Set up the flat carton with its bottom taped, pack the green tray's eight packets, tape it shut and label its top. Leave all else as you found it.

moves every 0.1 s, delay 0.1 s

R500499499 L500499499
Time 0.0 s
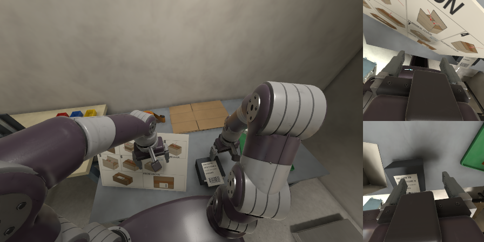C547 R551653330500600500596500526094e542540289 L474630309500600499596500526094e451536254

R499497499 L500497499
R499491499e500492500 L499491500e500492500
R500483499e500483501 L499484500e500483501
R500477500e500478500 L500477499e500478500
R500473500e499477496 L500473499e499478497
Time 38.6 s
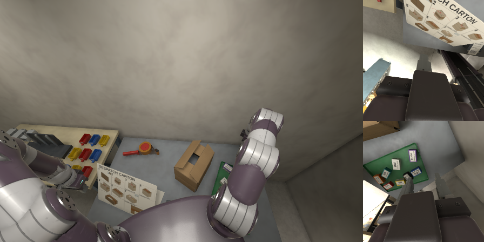C547 R606696372500600500557500582056e577592328 L388674297500600499600500492000e411554275

B485554570
B487549564
B490542555
B492533543
B495523529
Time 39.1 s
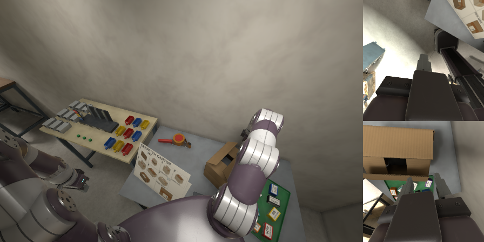C547 R607695373501600500557500582056e579593330 L389674298501600500600499492000e413553277

B498511515
B502504509
L504498501 B510505516
B519512531
B527518546
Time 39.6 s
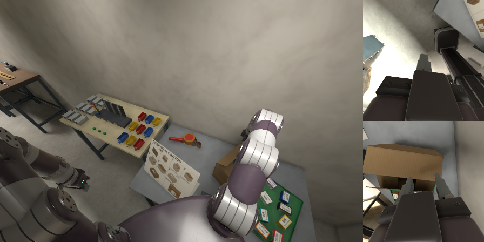C547 R606696373500600500557500582056e576593331 L388673299500600500600500492000e409553278

B533524557
B537527566
B539529570
B540529571
B538528568
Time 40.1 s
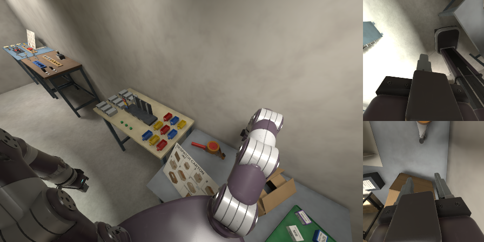C547 R606696372501600500557500582056e578592329 L388674298500600499600499492000e411554276

B534525562
B529521553
B523516541
B515510526
B506504511
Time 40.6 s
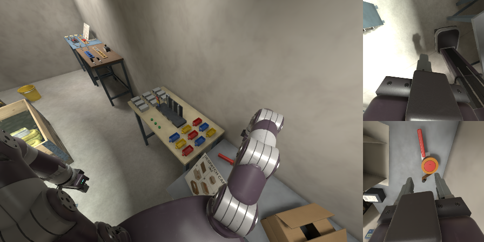C547 R607696372501600500557500582056e579592328 L389674297500600499600500492000e412553275

hold
hold
hold
hold
hold
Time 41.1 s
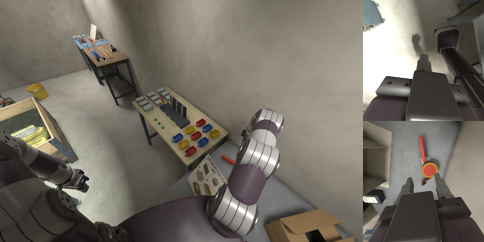C547 R606696373500600500557500582056e577592330 L388673298500600500600500492000e410553277

hold
hold
hold
hold
hold
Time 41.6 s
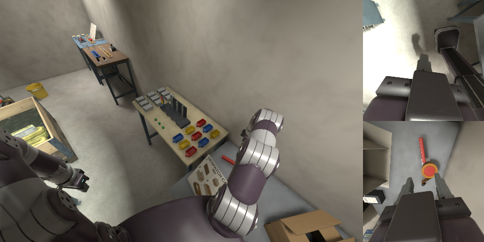C547 R607696373500600500557500582056e578593329 L388674298500600500600500492000e411553276

R499503500e500505501 L499504500e500505501
R499510500e500512501 L499511500e500511501
R499517499e500518500 L499518499e500518500
R500522499e500523500 L500523498e499523501
R500525498e500526501 L500526498e498525502
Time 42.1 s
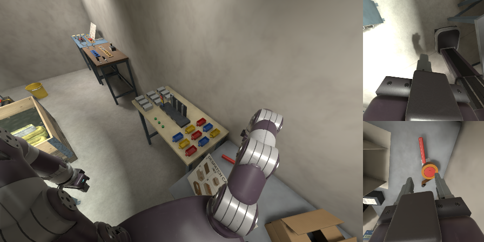C547 R607697373500600500557500582056e578593330 L388674298500600499600500492000e411554277

R500524498e500524501 L500524499e498524502
R500522499e500522501 L499522499e499522501
R499519499e500521500 L499520499e500521500
R499518499e499520500 L500519499e501520499
R500519499e500521500 L500519498e501520500
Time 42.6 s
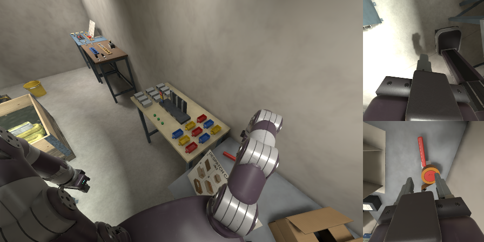C547 R606698373500600500557500582056e578595330 L388675298500600499600500492000e410556277

R500519499e500521500 L500520498e500520500
R500517499e499519500 L499518499e501519499
R499511499e499514499 L499512499e503516497
R499504499 L499505499
hold
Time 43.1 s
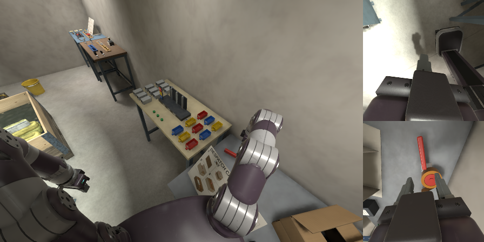C547 R606696373500600500557500582056e578593330 L388674298500600500600500492000e411554276

hold
hold
R500500499 L500500499
R500503498
R502522498
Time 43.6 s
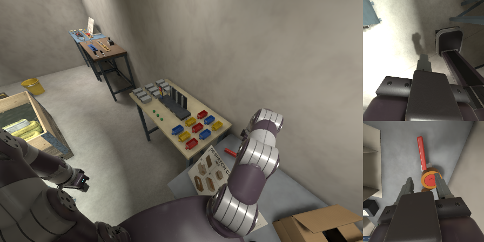C547 R606696373500600500557500582056e578593330 L388674298500600500600500492000e411554276

R505543497500501500500
R506553497
R505552498
R503546498
R502538498501501499500
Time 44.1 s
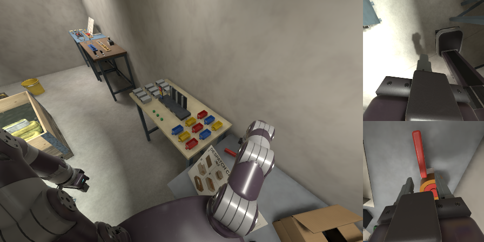C547 R609722372500600499557501582056e581615332 L388674298500600500600500492000e411554276

R500533499
R499529499
R499517499
R500505499
hold
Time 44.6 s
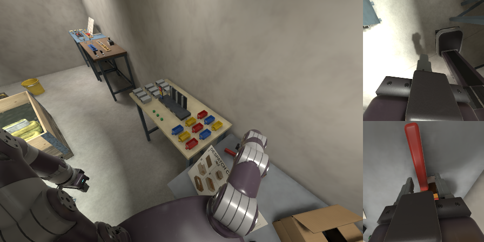C547 R609734372500600500558500581056e581628332 L388674298500600500600500492000e411554276

R500499499500500500462
hold
hold
hold
R499499499501500500490
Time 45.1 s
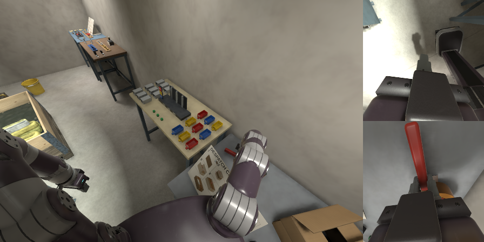C547 R609734372500600500558500581022e581628332 L388674298500600500600500492000e411554277

R499499499501500500490
R499498500500500500490
R500496500
R500492499
R500482499
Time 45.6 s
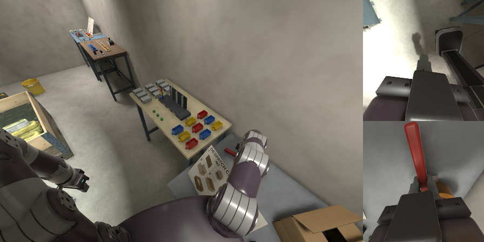C547 R609734372500600500558500581021e581628331 L388674298500600499600500492000e411554276

R500472499
R500460499
R500456499
R500470499
hold
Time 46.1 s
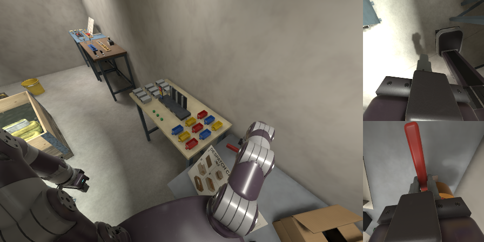C547 R609717372500600501558499581021e581612332 L388674298500600499600500492000e411554276

hold
R500498499
hold
R498493500502501497500 L502499502501501500515
R491474509513509492500 L520496519503506500500
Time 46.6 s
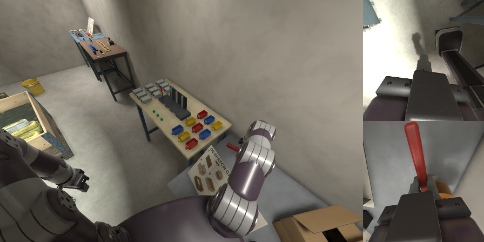C547 R609717372500600500558500581021e581610331 L388674298500600500600500491000e411554276

R484453517524517486500 L539493538506512500521
R475441522530521488500 L549491548508515499500
R466438526533521494500 L554490553510516498515
R464437529535520499500 L557490556511516497500
R464438530536518503500e469468487 L558489556511515496516
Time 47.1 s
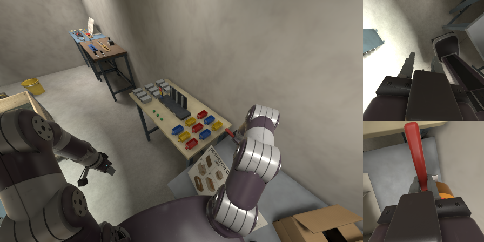C547 R596691383523587544577456546021e568584326 L412670321502599512595502469045e424551283

R461439531538515509500e473476489 L559488557510514495500
R459438531539512513500 L560487557510513494515
R457438531539508516500 L560487557511511493500
R456438531539505519500 L559487556511510492500
R454439530534496516500 L559487556511509491500
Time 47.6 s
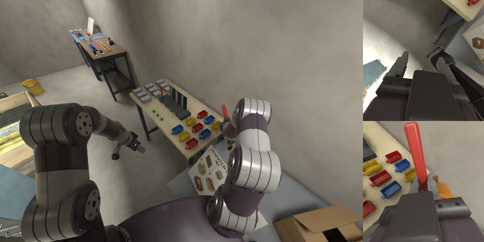C547 R574659400524544587593465493021e553572319 L444664351514595527585502448076e439554292

R452440530528486509500 L559487556511508490500
R450441530523479505500 L542490539508505493500
R448443528520475505500 L519494516
R445444527516472506500
R444446526511470506500
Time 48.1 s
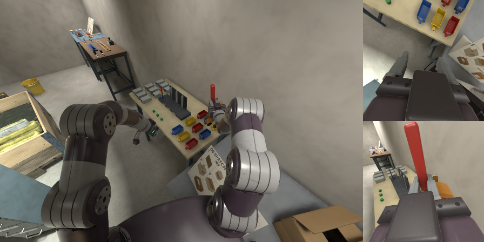C547 R547629415487503599598485513021e547571319 L464660370526590535580500440076e447560299

R442450526506467506500
R441455526501465506500
R444475525495464503500
R449499522490465501500
R467509514491476499500
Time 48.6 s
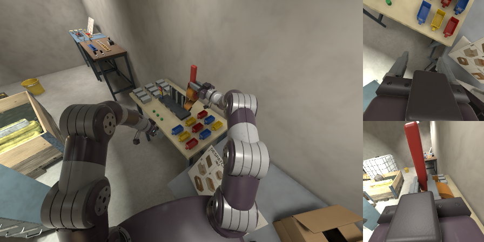C547 R515611429429498571571499571021e547573329 L465660371527589536580500440076e448560299

R488504505497491498500
R499496499501499499500 L499498497
hold
hold
hold
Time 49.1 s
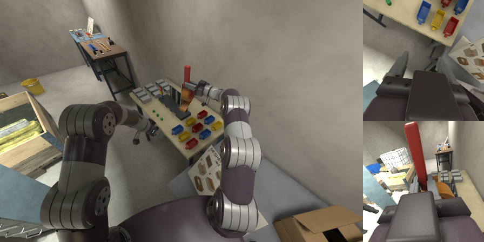C547 R510613432420503559560504580021e547581336 L464660371527589536580500440076e448560299

R499499501501500501500
R499499501 L498500500
hold
hold
hold
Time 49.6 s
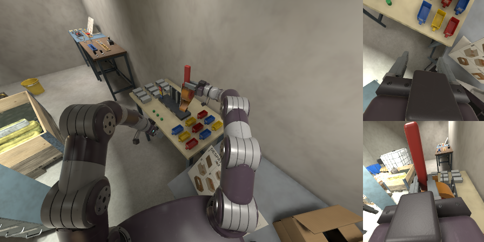C547 R510614432420502559559504580021e548582336 L464660371527589536580500440076e447560299

R500498498501500500500 B496498497
B488494489
R501497497 B476489479
B465484470
B456479462
